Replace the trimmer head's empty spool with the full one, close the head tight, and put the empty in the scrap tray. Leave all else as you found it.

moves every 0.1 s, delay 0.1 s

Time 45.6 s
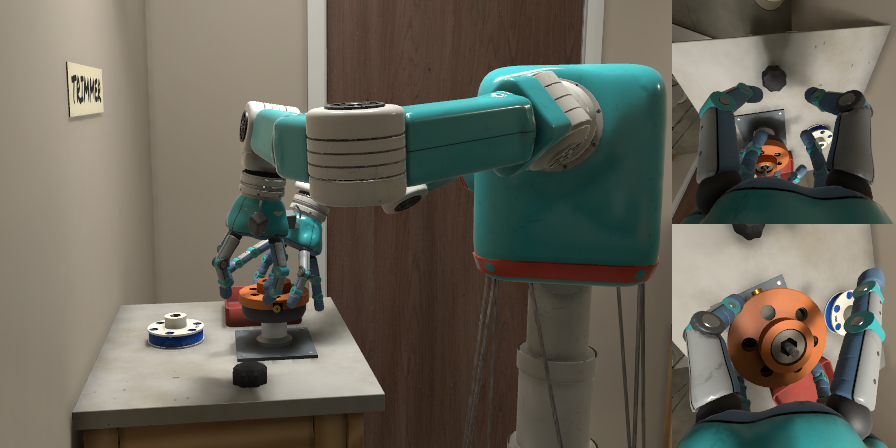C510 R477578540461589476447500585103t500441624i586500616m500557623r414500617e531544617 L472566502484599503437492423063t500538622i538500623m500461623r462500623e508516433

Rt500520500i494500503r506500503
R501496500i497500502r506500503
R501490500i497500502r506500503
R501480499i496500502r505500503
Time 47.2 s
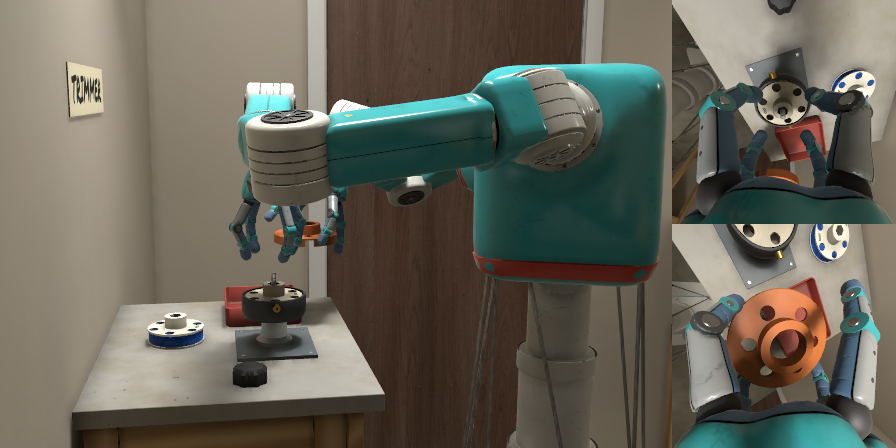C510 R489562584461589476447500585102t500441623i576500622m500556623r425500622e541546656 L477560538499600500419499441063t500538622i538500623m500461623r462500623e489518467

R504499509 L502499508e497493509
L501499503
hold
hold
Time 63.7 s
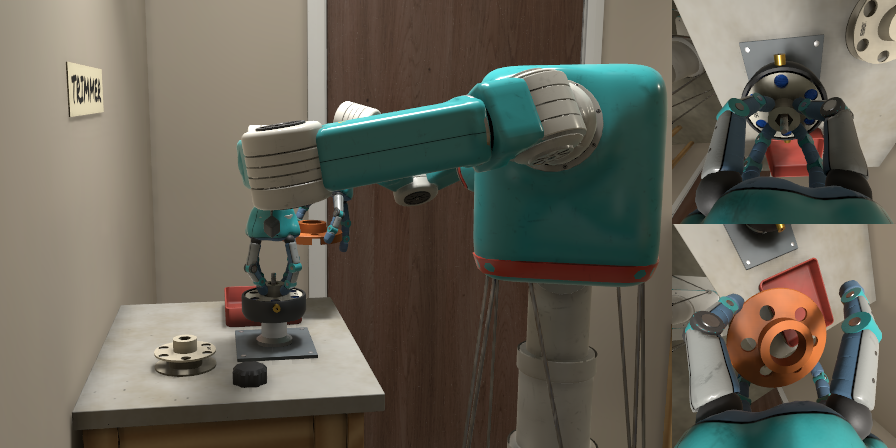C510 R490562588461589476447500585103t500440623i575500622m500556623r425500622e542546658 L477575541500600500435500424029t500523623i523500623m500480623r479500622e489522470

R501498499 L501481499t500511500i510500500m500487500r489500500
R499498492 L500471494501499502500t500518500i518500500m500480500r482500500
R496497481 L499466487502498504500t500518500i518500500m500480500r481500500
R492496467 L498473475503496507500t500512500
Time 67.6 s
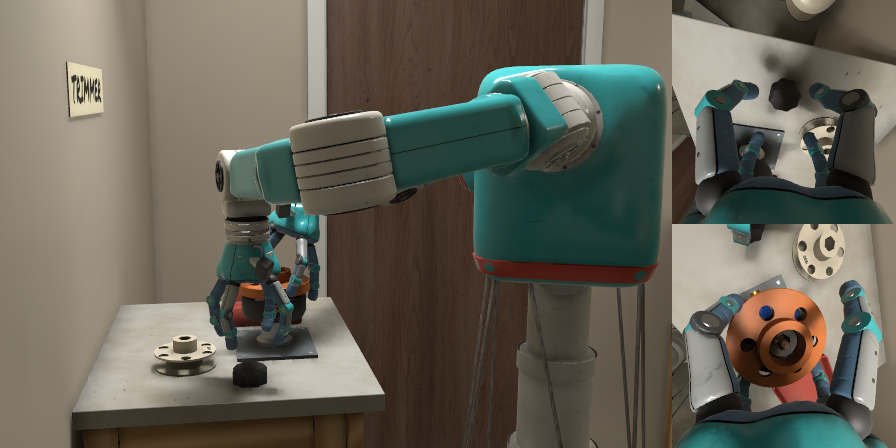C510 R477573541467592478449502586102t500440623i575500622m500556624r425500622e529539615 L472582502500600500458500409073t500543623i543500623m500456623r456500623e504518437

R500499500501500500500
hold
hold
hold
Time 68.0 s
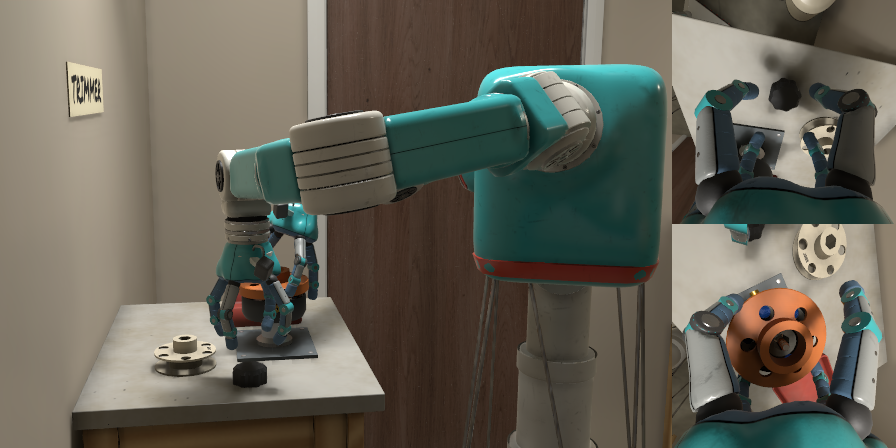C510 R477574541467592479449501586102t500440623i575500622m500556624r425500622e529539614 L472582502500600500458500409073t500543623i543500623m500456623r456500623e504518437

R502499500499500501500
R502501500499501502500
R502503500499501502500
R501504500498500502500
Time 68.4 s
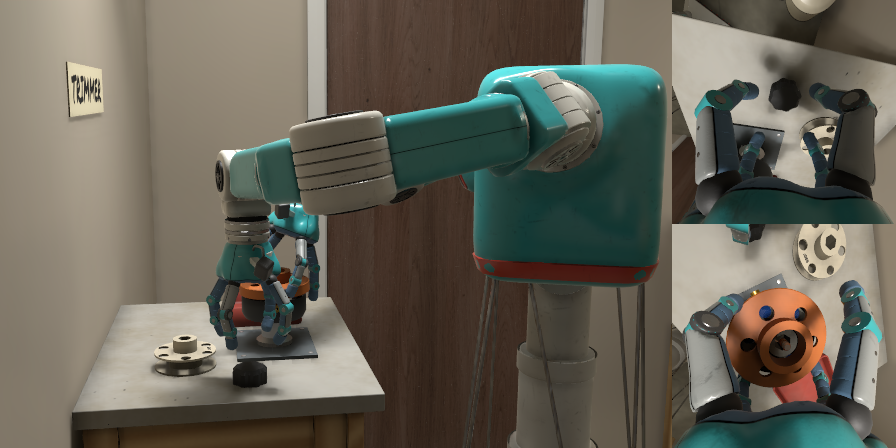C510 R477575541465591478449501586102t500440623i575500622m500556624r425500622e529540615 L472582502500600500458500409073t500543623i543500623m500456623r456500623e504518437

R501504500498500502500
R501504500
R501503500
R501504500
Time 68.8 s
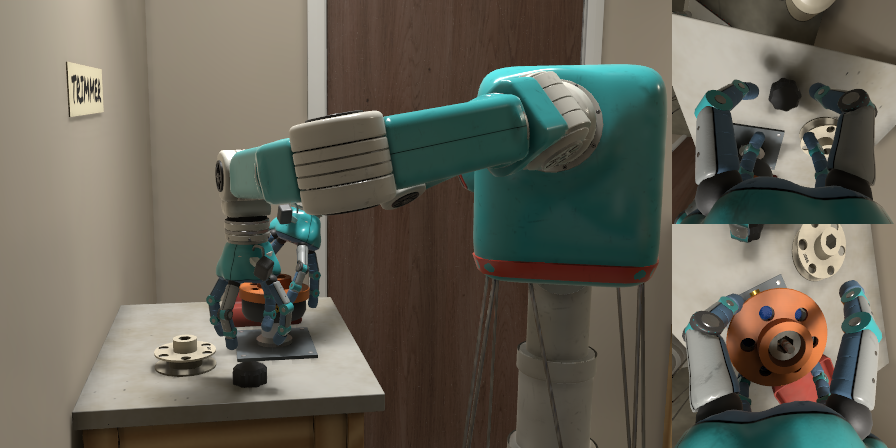C510 R477577541463590477449502586102t500440623i575500622m500556624r425500622e530542616 L472582502500600500458500409073t500543623i543500623m500456623r456500623e504518437

R501504500
R501504500
hold
R501498500
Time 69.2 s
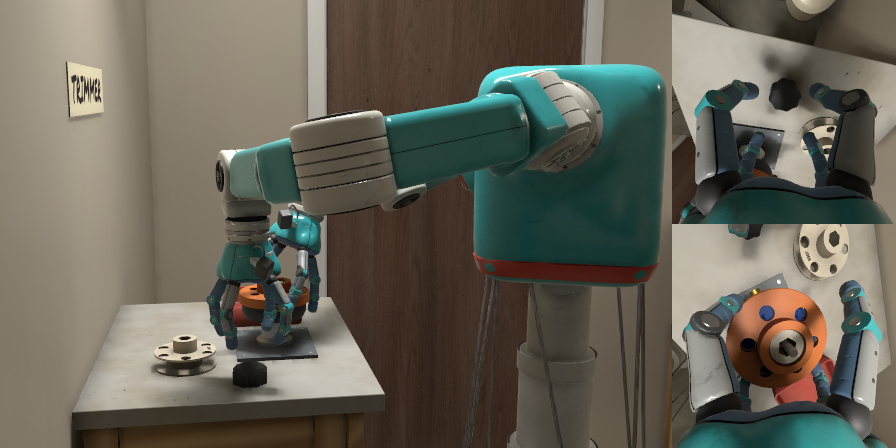C510 R477578541463590477449501586103t500440623i575500622m500556623r425500622e530542616 L472582502500600500458500409073t500543623i543500623m500456623r456500623e504518437

hold
hold
hold
hold
hold
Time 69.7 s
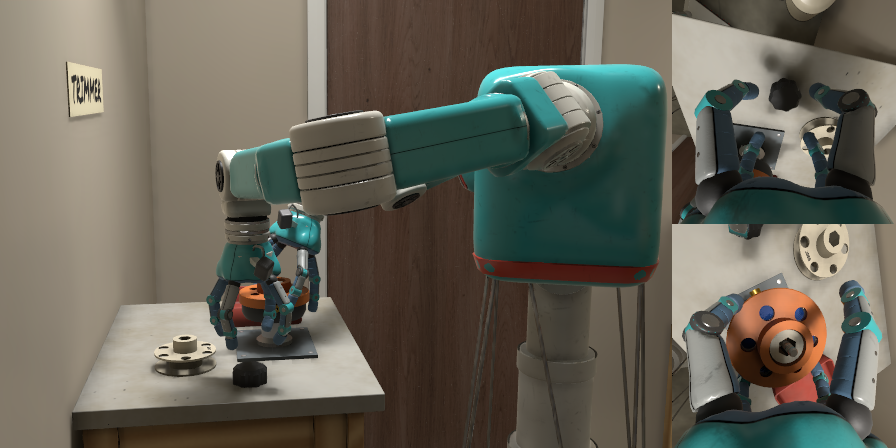C510 R477578541463590477449501586102t500440623i575500622m500556623r425500622e530542616 L472582502500600500458500409073t500543623i543500623m500456623r456500623e504518437

Rt500512500m500481500 L501502500500503500500t500495500i495500500m500505500r505500500
R501499500500499500500t500502500m500497500 L501505500500507500500
Rt500499500m500501500 L501509500500512500500t500495500i495500500m500505500
R502497500500501500500t500498500m500503500 L500512499500515500500t500495500i495500500m500505500r505500500
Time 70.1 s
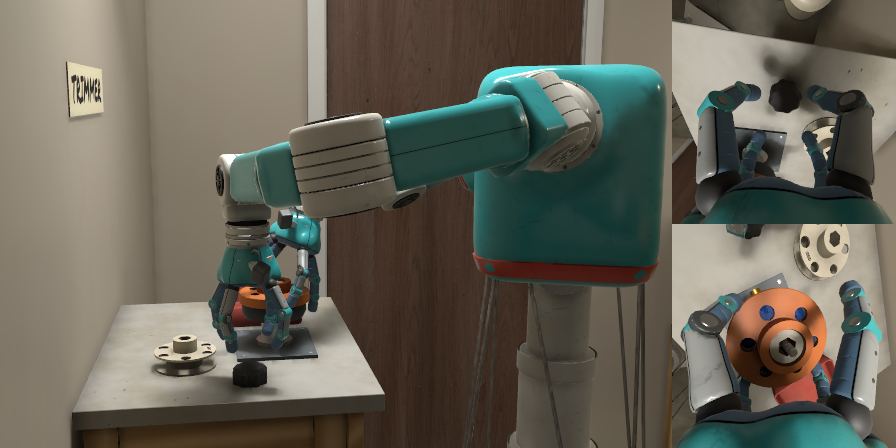C510 R477578541463590477449501586105t500439623i575500622m500558623r425500622e530542617 L472584502500600500448500414065t500539623i539500623m500460623r460500623e504519438

R503489501t500497501m500503501 L500516499500514500500t500495500i495500500m500505500r505500500
R505478503t500494501i504500498m500508501r496500498 L501518499500510500500t500495500i495500500m500505500
R508466508t500491500i512500493m500513500r489500494 L501519500500506500500t500495500i495500500m500505500r504500500
R511460514i514500492r488500494 L501517500t500495500i495500500m500506500r504500500
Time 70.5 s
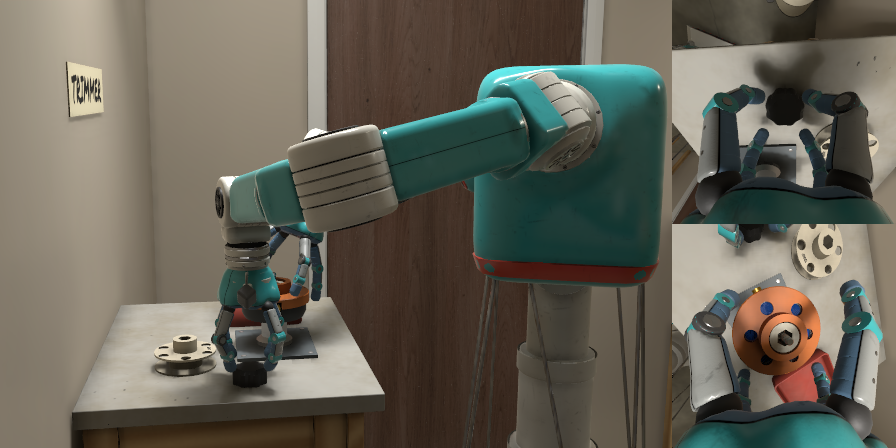C510 R480567543463590477450501586125t500431624i581500619m500569624r419500619e528539619 L472594502500600500435500424053t500533623i534500623m500466623r465500623e504523438

R513467528i512500493r489500493e498495524 L501510500t500495500i495500500m500506500r504500500
R514479540t500498500i509500494r489500492e503504535 Lt500495500i495500500m500506500r504500500
R513490547i507500495e508509541 Lt500495500i495500500m500506500r504500500
R512496549i506500495r493500494e511509543 Lt500500501i495500500m500503500r504500500
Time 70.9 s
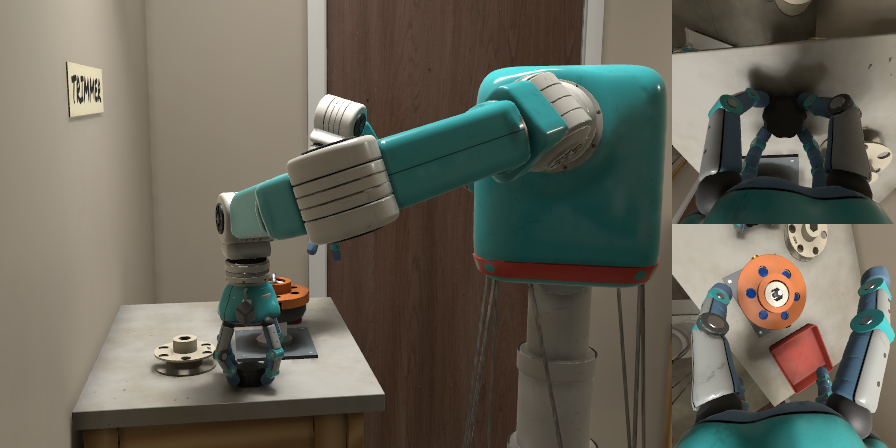C510 R485559561463590477450502586126t500427623i592500612m500573623r407500611e529539633 L472595502500600500435500424044t500528623i528500623m500471624r469500623e504525439

R512497549i505500496e514508543 Lt500501500i495500500m500501499r504500500
R513497549e517507542 Lt500498499i499500500m500504499r501500500
R512497549r498500499e519506541 Lt500490497i490500497m500513496r510500497
R512498549e521503540 Lt500484494i480500491m500522491r520500492
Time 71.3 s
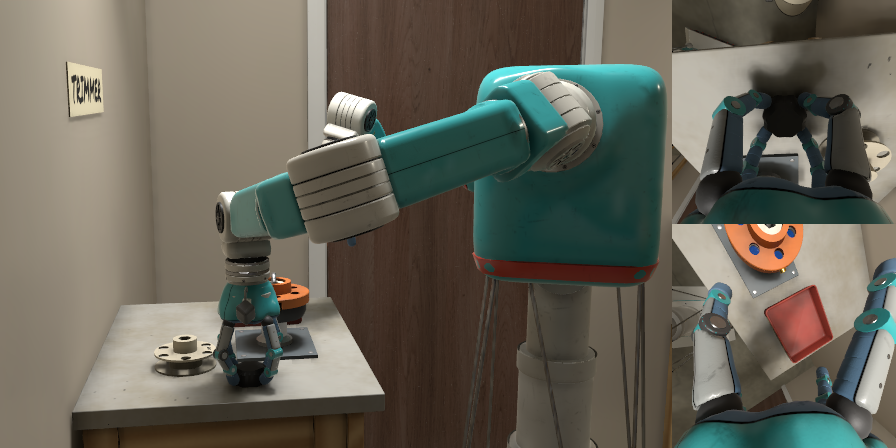C510 R490559583463590477450502587126t500427623i596500608m500573623r404500608e537542652 L472596502500600500435500424042t500528623i527500623m500472623r470500623e504525439

R512498549e524502539 Lt500481492i475500487m500527487r525500489
R512497549e527502538 Li476500488
R512497549e529501536 Lm500526488
R512497549e532499535 Li477500489
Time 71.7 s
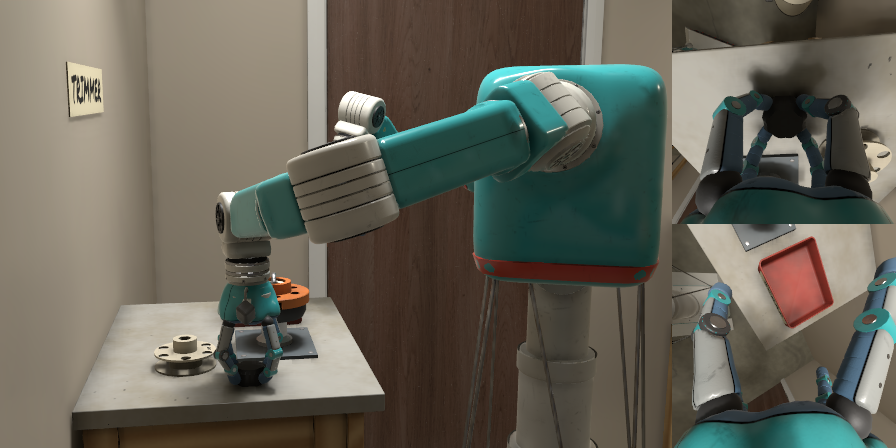C510 R495558605463590477450502587126t500427623i596500608m500573623r403500608e548543669 L472595502500600500435500424041t500527623i526500622m500473623r471500622e504525439

R512497548501500500500e533498533
R511498545
R509498535
R506498524
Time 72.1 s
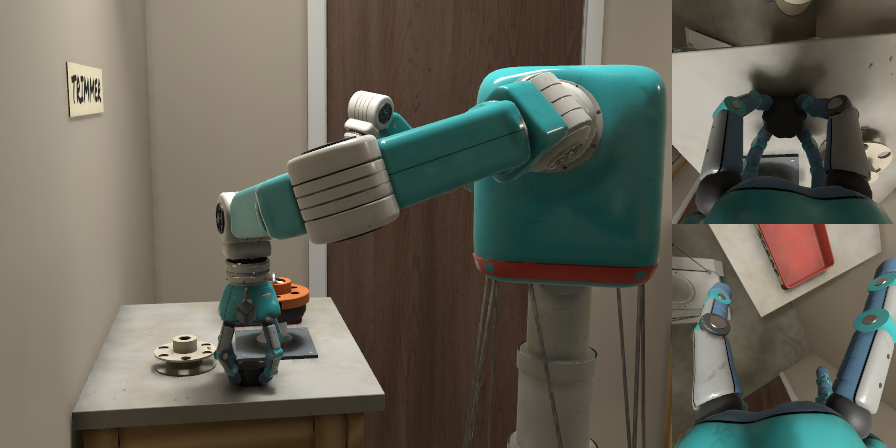C510 R499557622463590477450501586126t500427623i596500608m500573623r403500608e562542682 L472595502500600500435500424041t500527623i526500622m500473623r471500622e504525439

R503498511
hold
R501499500
hold
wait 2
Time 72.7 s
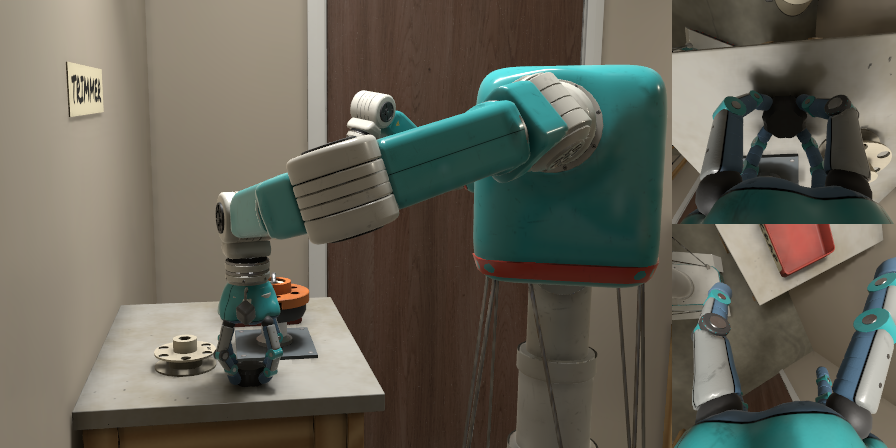C510 R499557625463590477450501587126t500427623i596500608m500573623r403500608e564541684 L472595502500600500435500424041t500527623i526500622m500473623r471500622e504525439

L501491500
L501481500500498500500
L500468500500496501500
L500458500500494501500
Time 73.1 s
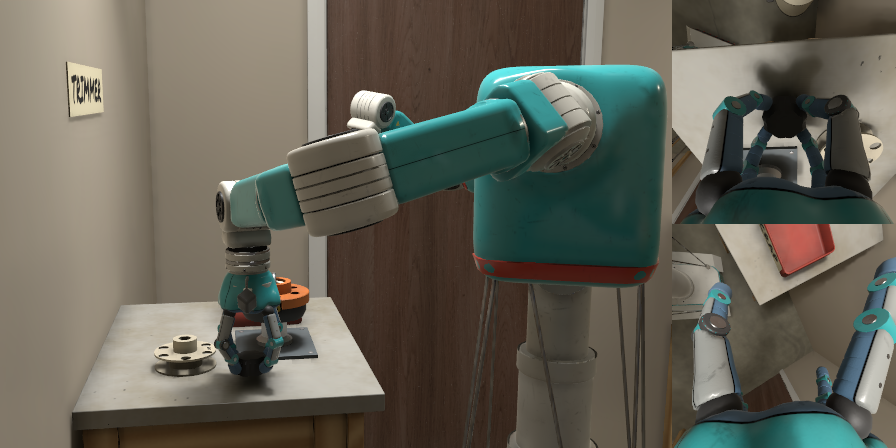C510 R499557625463590477450501587126t500427623i596500608m500573623r403500608e564541684 L472586502499600500438500421041t500527623i526500622m500473623r471500622e504521438

L501452501500492500500
L501449503500490499500
L503452513500489500500
L505459526500489500500
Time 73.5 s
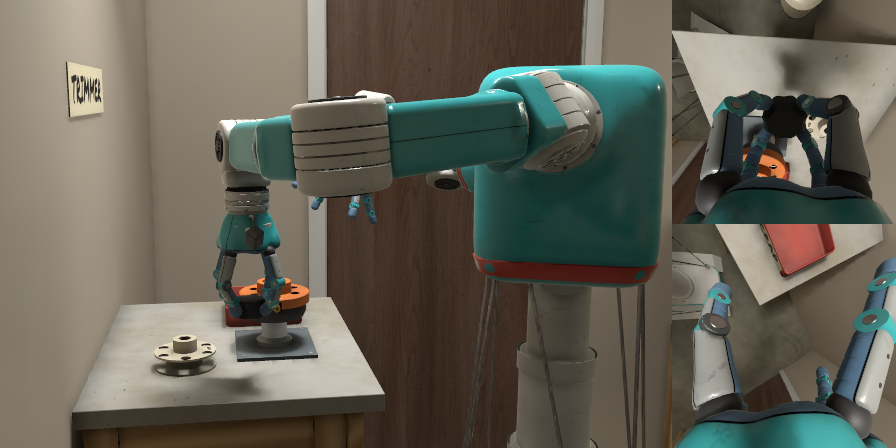C510 R499557625463590477450501587126t500427623i596500608m500573623r403500608e564541684 L473565506500600500451500413041t500527623i526500622m500473623r471500622e503512438

L506472538500489500500e479494530
L507484546500490500500e476497538
L508493550500491500500e477502541
L508498550500491500500e480507543
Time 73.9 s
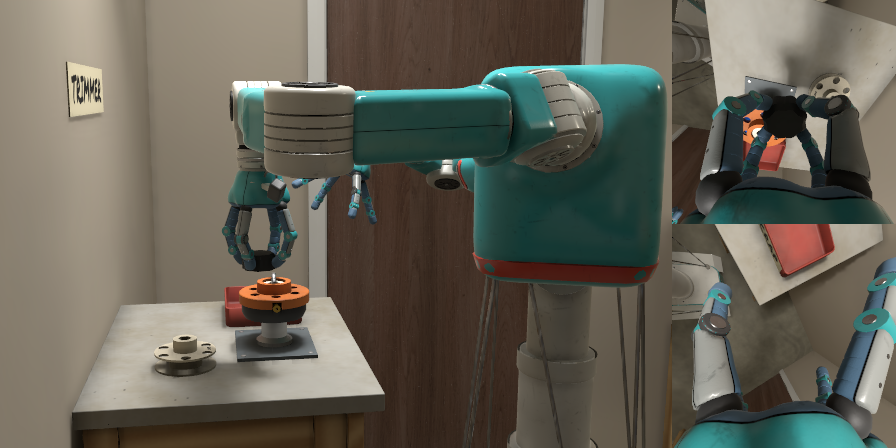C510 R499558625463590477450501587126t500427623i596500608m500573623r403500608e564541684 L475559524500600500463500407041t500527623i526500622m500473623r471500622e493511453

L507501545500491500500i477499490r524499490
L507506537500492500500
L505511523500494500500
L502514509500496500500
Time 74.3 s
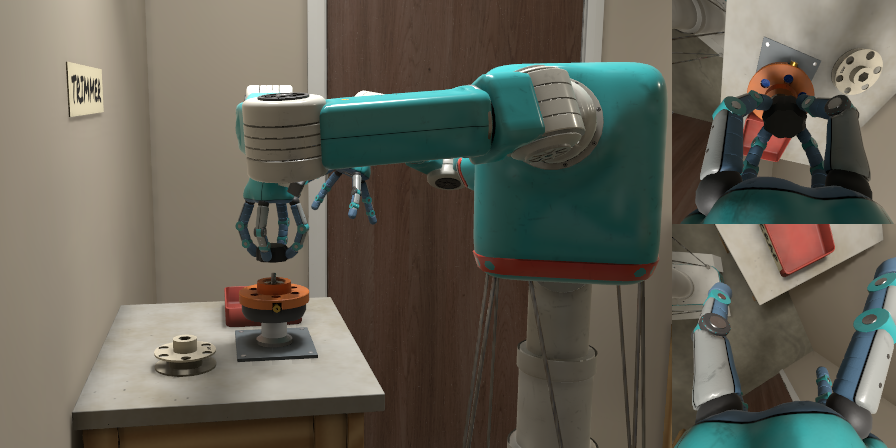C510 R499558625463590477450501587126t500427623i596500608m500573623r403500608e565541684 L478562540500600499475499403041t500527623i526500623m500473623r471500622e488515468

L501509502501498500500
hold
hold
hold
L501499499i477499490r523499490
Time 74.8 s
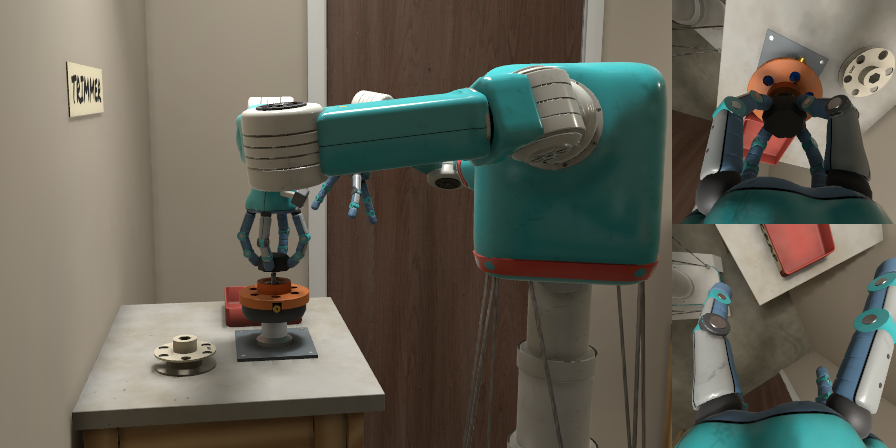C510 R499557625463590477450501587126t500427623i596500608m500573623r403500608e565541684 L478565541500600500476500403041t500527623i526500623m500473623r471500622e488516468

L501501499i477499490r523499490
L501503500i477499490r523499490
L501504500i477499490r523499490
L501504500i477499490r523499490
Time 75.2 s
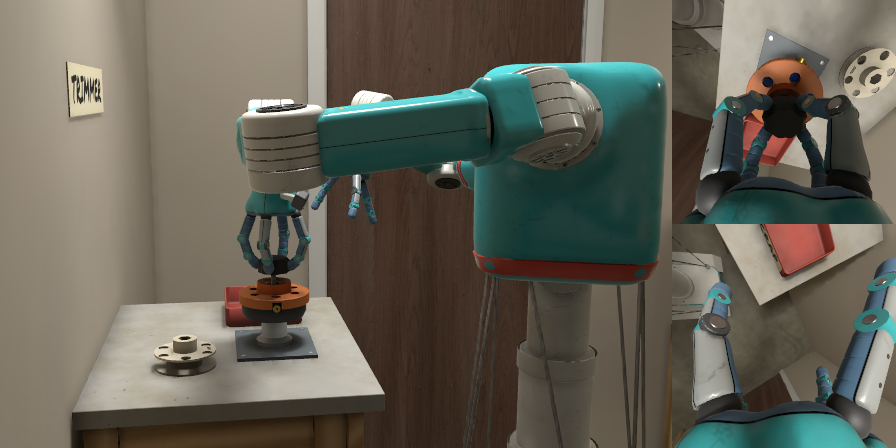C510 R499557625463590477450501587126t500427623i596500608m500573623r403500608e565541684 L478567540500600500476500403041t500527623i526500623m500473623r471500622e488517468

L501504500i477499490r523499490
L501504500i477499490r524499490
L501504500i477499490r524499490
L501504500i477498490r524498490
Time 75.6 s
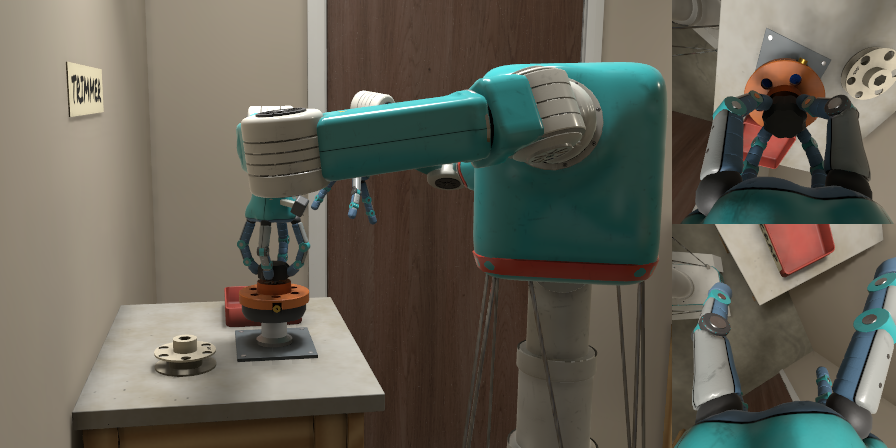C510 R499557625463590477450501587126t500427623i596500608m500573623r403500608e565541684 L478568541500600500476500403041t500527623i526500623m500473623r471500622e488518468

Li477498490r524498490
Li477498490r523498490
L501499500i477498490r524498490
Li477498490r523498490
Li477498490r524498490
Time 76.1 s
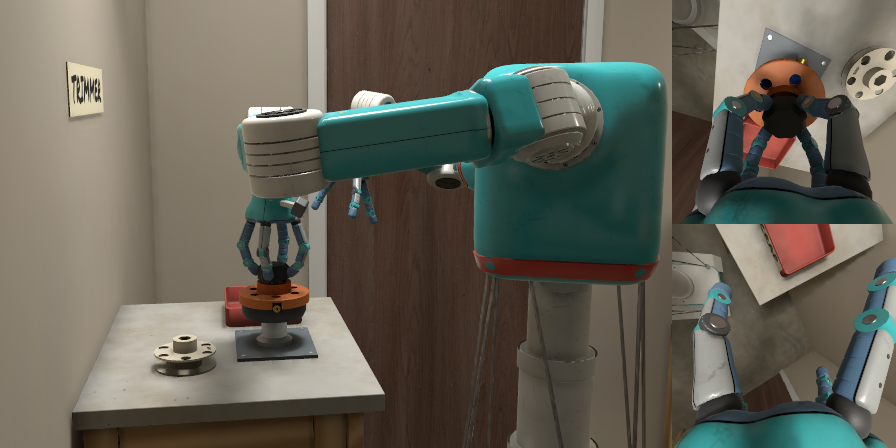C510 R499557625463590477450501587126t500427623i596500608m500573623r403500608e565541684 L478568541500600500476500403040t500527623i526500623m500473623r471500622e488518469

Li477498490r523498490
Li477498490r524498490
Li477498490r524498490
L502499500500506500500t500482492i476498489m500527487r525498489
L502500500500516500500t500481492i476498489r525498489
L502500500500530500500i476498489r525498489
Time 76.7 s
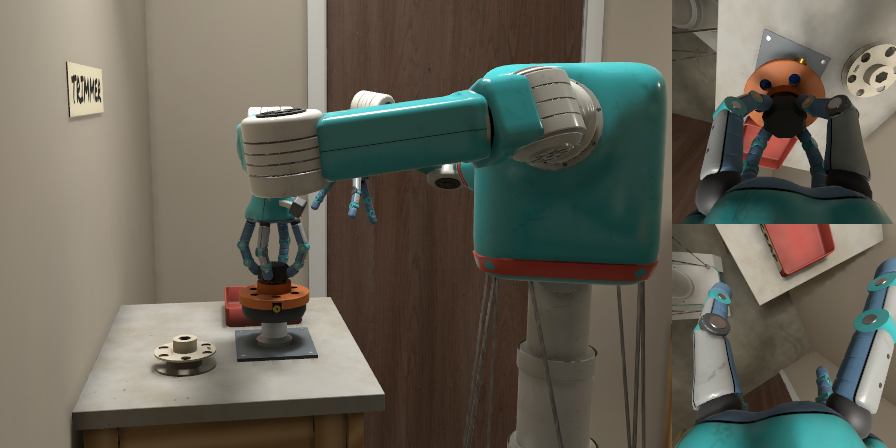C510 R499557625463590477450501587126t500427623i596500608m500573623r403500608e565541684 L478568541500600500466500406040t500527623i526500623m500473623r471500622e488518469

L502500500500543500500i476498489m500528487r525498489
L502500500501551500500i476498489r525498489
L502500500501553500500i476498489r525498489
L502500500500553500500i476498489r525498489
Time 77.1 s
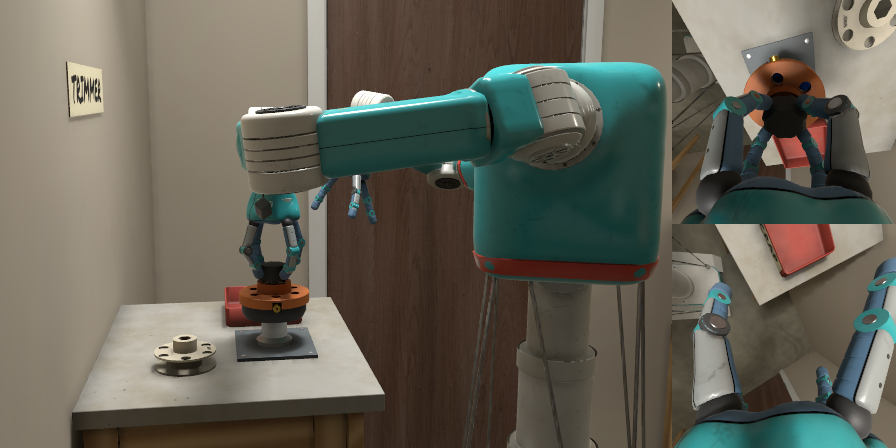C510 R499557625463590477450501587126t500427623i596500608m500573623r403500608e565541684 L477568540500600500413500450040t500527623i526500623m500473623r471500622e488517468

L502500500500554499500i476498489r525498489
L503500500500554499500i476498489r525498489
L503500500501553500500i476498489r525498489
L503500500501553499500i476498489r525498489
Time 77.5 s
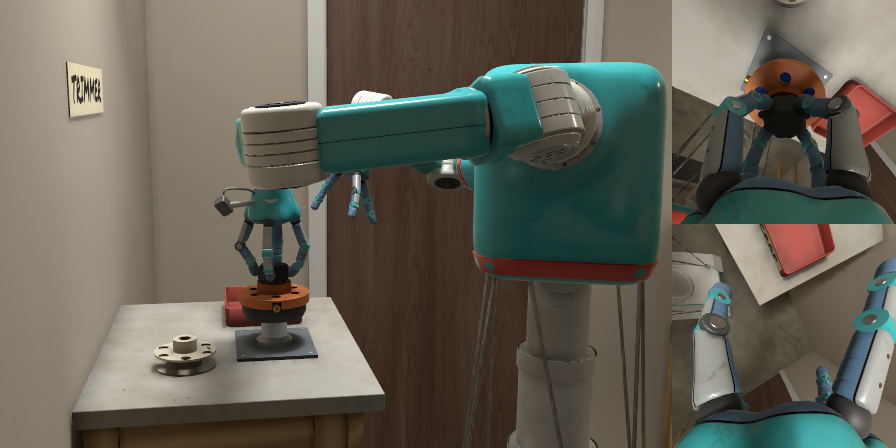C510 R499557625463590477450501587126t500427623i596500608m500573623r403500608e565541684 L477568540499600500404499527040t500527623i526500623m500473623r472500622e488515468

L503500500500554499500i476498489r525498489
L504500500500554499500i476498489r525498489
L504500500500554499500i476498489r525498489
L504500499500554499500i476498489r524498489
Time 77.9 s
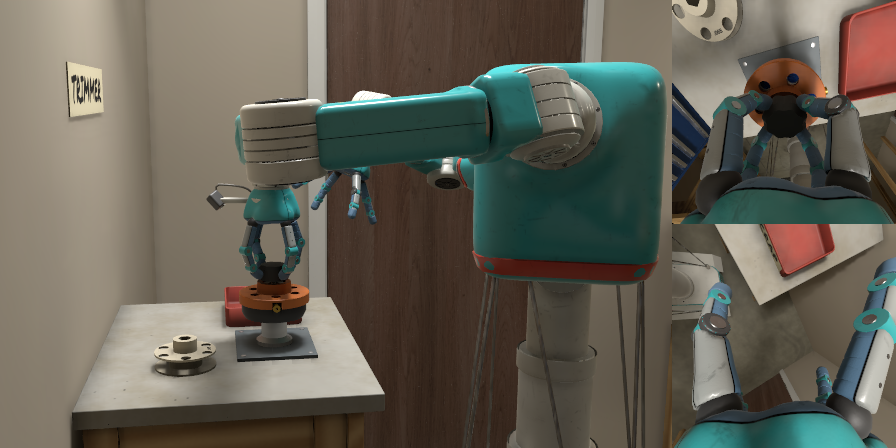C510 R499557625463590477450501587126t500427623i596500608m500573623r403500608e565541684 L477569541500600500461500592040t500527623i526500623m500473623r472500622e488514469

L504500499500554499500i476498489r524498489
L504500499500553499500i476498489r524498489
L504500499500553499500i476498488r524498489
L504500498500554499500i476498488r524498489
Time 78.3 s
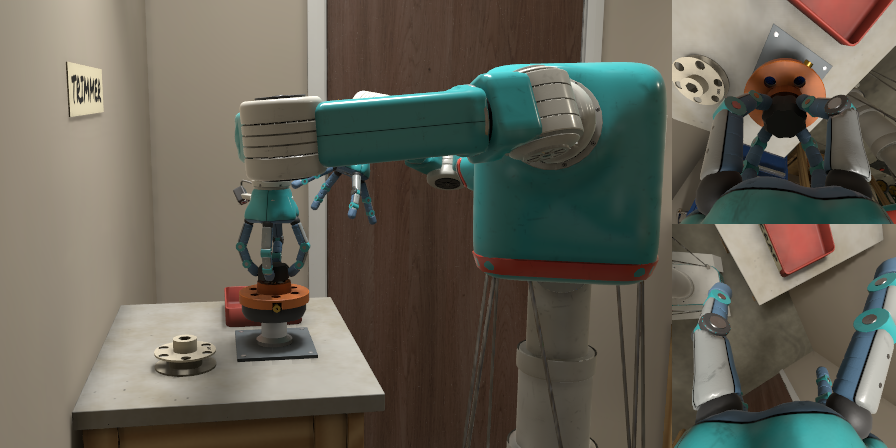C510 R499557625463590477450501587126t500427623i596500608m500573623r403500608e565541684 L477569541500600500539500592040t500527623i526500623m500473623r472500622e488514469

L504500498500554499500i476498488r524498489
L504500498500554499500i476498488r524498489e500496499
L503500498500553499500i476498489r524498490e500496499
L503500498500553500500i476498489r524498490
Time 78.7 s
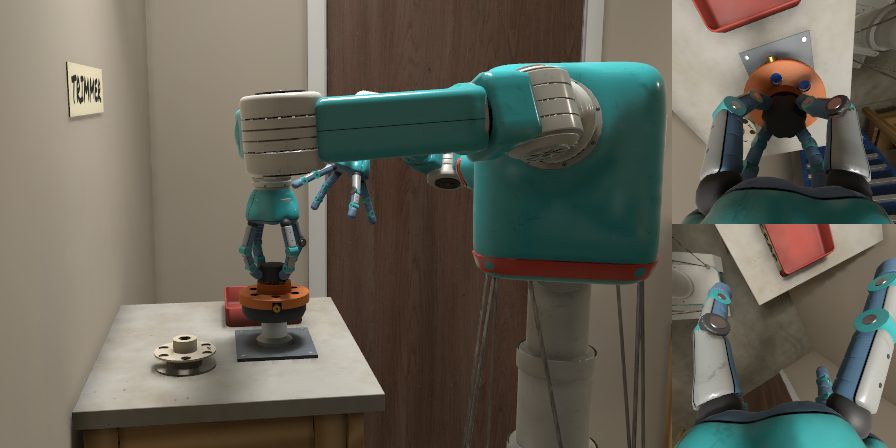C510 R499557625463590477450501587126t500427623i596500608m500573623r403500608e565541684 L477569541500600501593500537040t500527623i526500623m500473623r472500622e488512468

L503500498499554500500i476498489m500528486r524498489
L503500498499554499500i476498489r524498489
L502500498500553499500i476498489r524498489
L502500498500553500500i476498489r524498489
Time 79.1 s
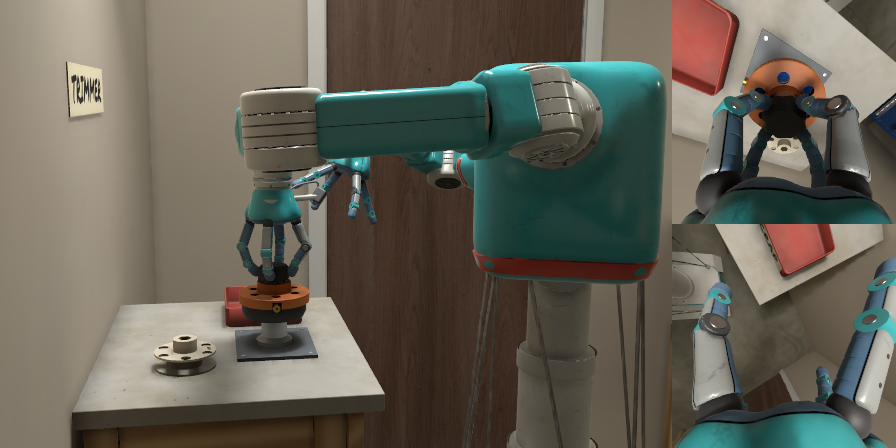C510 R499557625463590477450501587126t500427623i596500608m500573623r403500608e565541684 L478569541500600501591500459040t500526623i526500623m500473623r472500622e488511469

L502500498500553500500i476497489r524497489
L502500498500553500500i476497489r524497489
L502500498500554500500i476497489r525497489
L502500499499542500500i476497489r525497489
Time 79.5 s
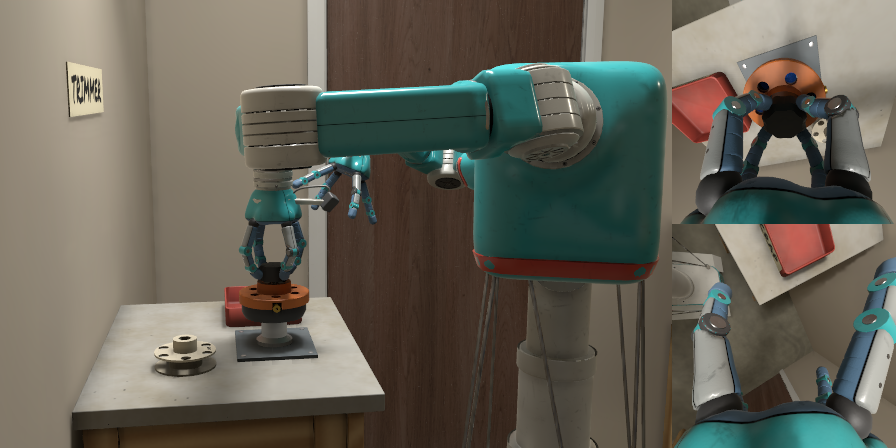C510 R499557625463590477450501587126t500427623i596500608m500573623r403500608e565541684 L478569541500600501543501410040t500526623i526500623m500473623r472500622e488511468

L501500499499520500500i476497489r525497489
Li476497489r525497489
L502500499500501500500i476497489r525497489
Li476497489r525497489
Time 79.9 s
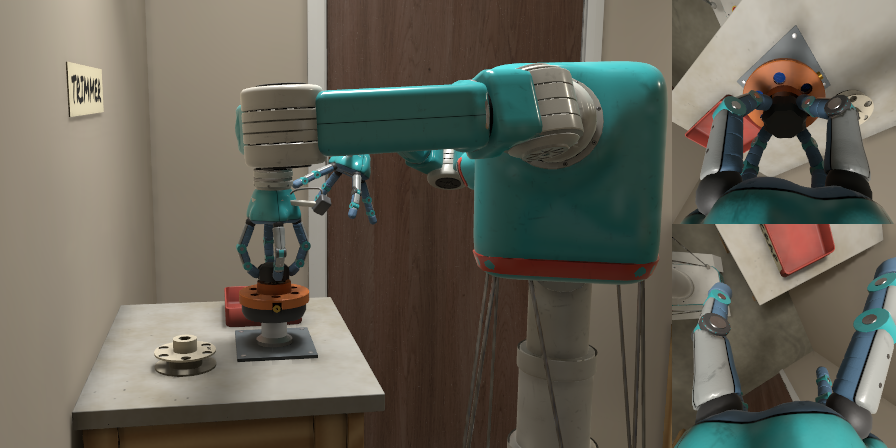C510 R499557625463590477450501587126t500427623i596500608m500573623r403500608e565541684 L478569541499600500527500404040t500527623i526500623m500473623r472500622e488511469

Lt500490497i487498496m500515495r513498496
L501500499500498500500t500501500i499500500m500501500r501500500
L501500499500490500500t500502500i501500500m500499500r499500500
L501500499500478500500t500503500i503500500m500498500r498500500
L501500499500465500500t500503500i504500500m500497500r497500500
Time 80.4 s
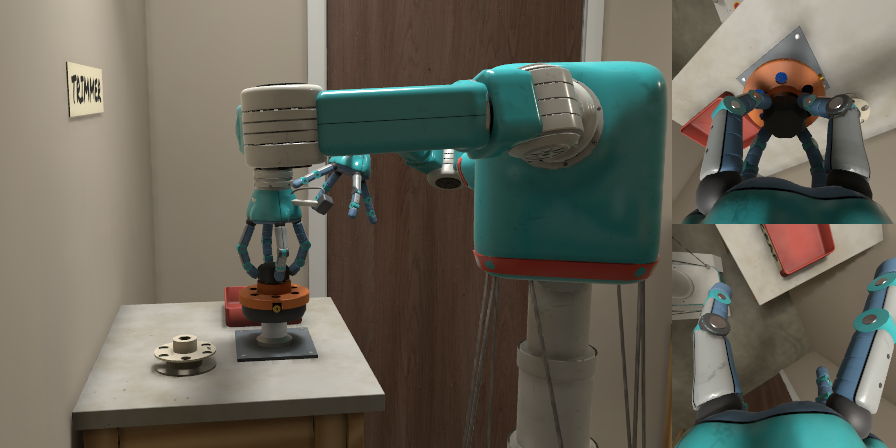C510 R499557625463590477450501587126t500427623i596500608m500573623r403500608e565541684 L478569541500600500542500409045t500529623i528500623m500470623r469500623e488511469

L501499499500454500500t500507500i509500500m500493500r493500500
L501498500499449500500i509500500m500493499r493500500
L501498500499447500500t500505500i506500500r496500500
L500498500500447500500m500498500r499500500e500498499
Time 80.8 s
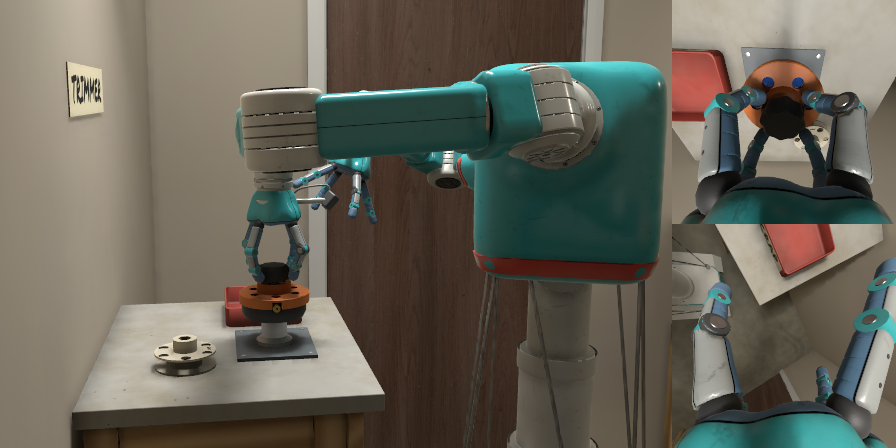C510 R499557625463590477450501587126t500427623i596500608m500573623r403500608e565541684 L478569541500600499592500461059t500536623i536500623m500464623r463500623e488512469

L500498500500447501500
L500498500500446501500
L501498500500446500500
L501499499500447500500
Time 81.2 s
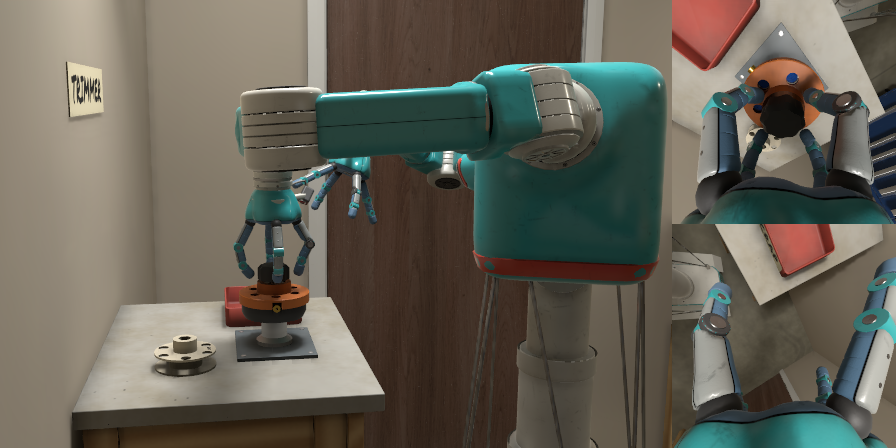C510 R499557625463590477450501587126t500427623i596500608m500573623r403500608e565541684 L478569541500600500587500549060t500536623i536500623m500463623r463500623e488512469

L501499500499447500500
L501498500499447500500
L501498500500447501500
L501499500500446501500
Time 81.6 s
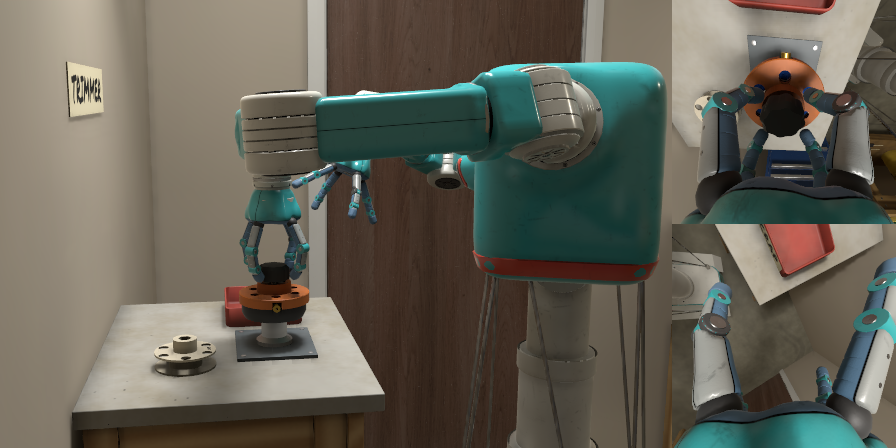C510 R499557625463590477450501587126t500427623i596500608m500573623r403500608e565541684 L478569541500600500535500594060t500536623i536500623m500463623r463500623e488513469

L501499500500446500500
L501498500500447500500
L501498500499447501500
L501499500499447501500
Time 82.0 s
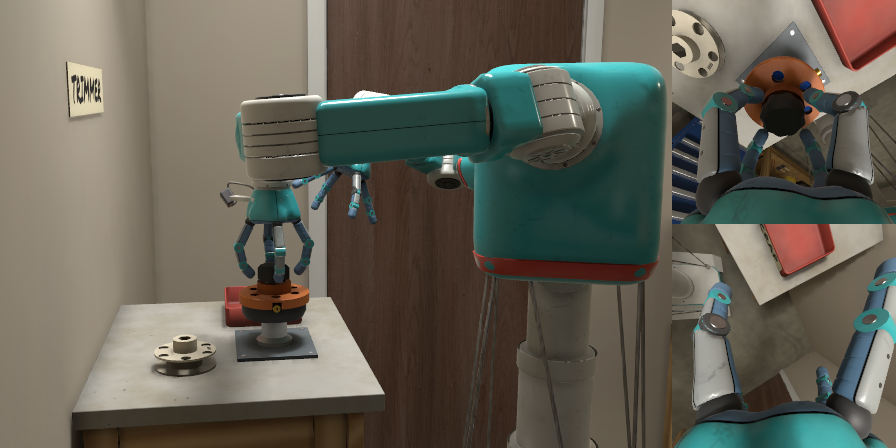C510 R499557625463590477450501587126t500427623i596500608m500573623r403500608e565541684 L478568541500600500456500590060t500536623i536500623m500463623r463500623e488514469

L500499500500446500500
L500498500500446500500
L501498500500447500500
L501498500499447501500
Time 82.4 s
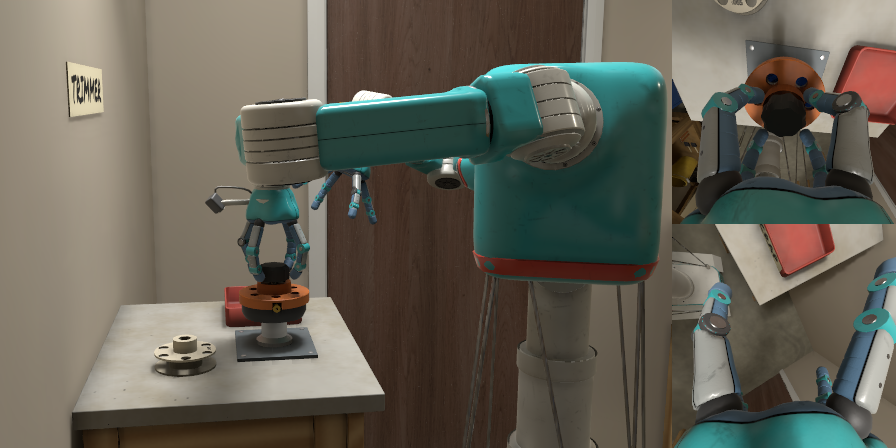C510 R499557625463590477450501587126t500427623i596500608m500573623r403500608e565541684 L477568541500600500405500530060t500536623i536500623m500463623r463500623e488515469

L501499500499447500500
L501499500500446500500
L501499499500446500500
L501498499499447501500
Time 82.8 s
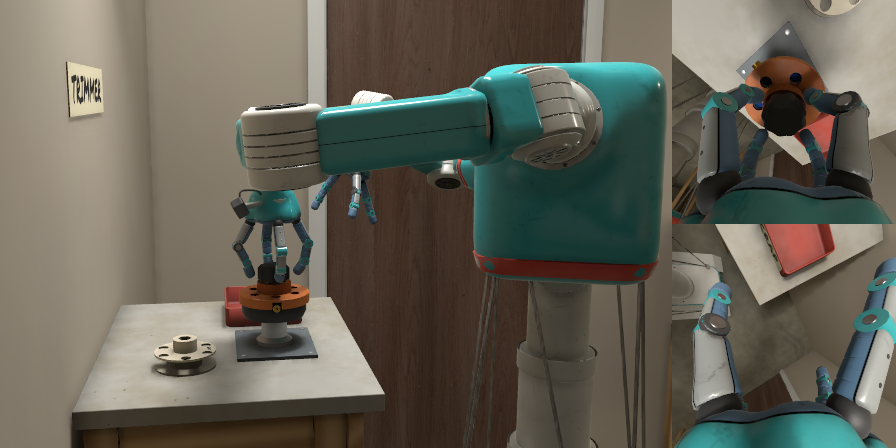C510 R499557625463590477450501587126t500427623i596500608m500573623r403500608e565541684 L478569541500600500412500452060t500536623i536500623m500463623r463500623e488517469

L501498500499447501500
L500498501500459500500
L500499500500480500500
hold
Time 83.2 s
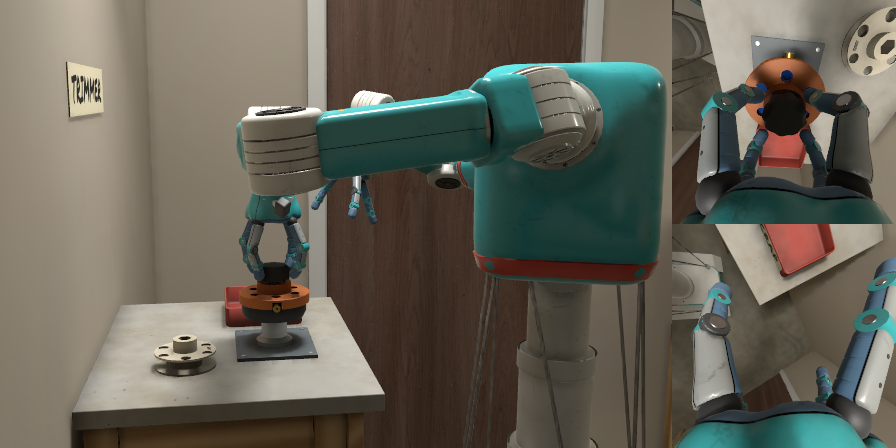C510 R499557625463590477450501587126t500427623i596500608m500573623r403500608e565541684 L477568541500600500453500412060t500536623i536500623m500463623r463500623e488518469

hold
hold
Lt500491500i492500500m500509500r508500500
L501498500500505500500t500488500i488500500m500512500r512500500
L501498500500523500500t500488500i488500500m500512500r512500500
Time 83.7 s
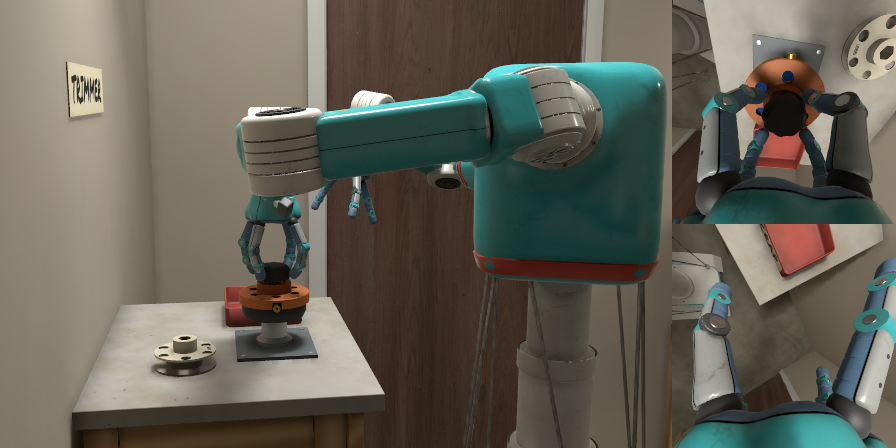C510 R499557625463590477450501587126t500427623i596500608m500573623r403500608e565541684 L477568541500600500446500416045t500529624i530500623m500471624r470500623e488518469

L501499500501542500500t500497500i491500500m500508500r509500500
L501499500501550500500t500493497i492500497m500509497r508500497
L501499500500552500500t500486493i482500491m500518491r517500492
L501499500500552500500t500480491i475500487m500525487r524500488
